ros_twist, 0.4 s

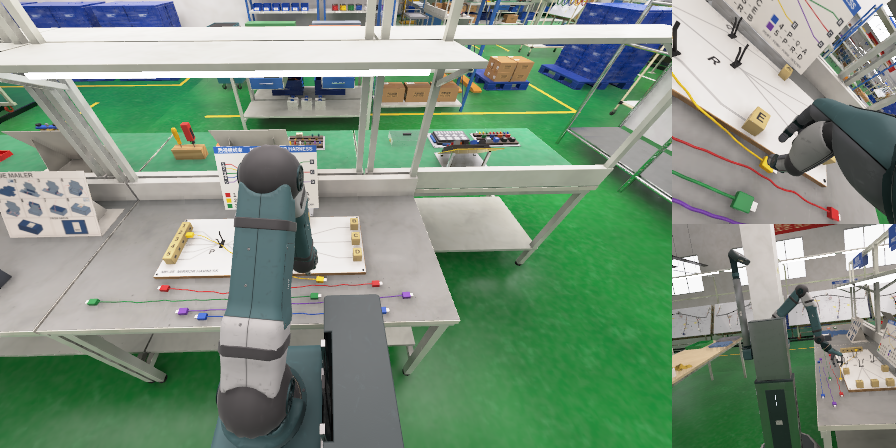R 20 -448 923, 0 0 -100, -12 -99 0, 13, tips 15 27 124, 15 67 126, 7 43 74. Base. Head -92 46. Camera -64 92 1709, -2 -70 -72, -100 3 0

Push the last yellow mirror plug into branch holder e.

twist: {linear: {x: 0.000, y: 0.000, z: 0.000}, angular: {x: 0.00, y: 0.00, z: 0.00}}
gripper: {position: 0.013}
thumb: {thumb_x: 0.000, thumb_y: 0.000, thumb_z: 0.000}
index: {index_x: 0.000, index_y: 0.000, index_z: 0.000}
middle: {middle_x: 0.000, middle_y: 0.000, middle_z: 0.000}
cmd_vel: {linear: {x: -0.063, y: 0.000}, angular: {z: 0.004}}
head: {pan: 0.00, tilt: 0.00}
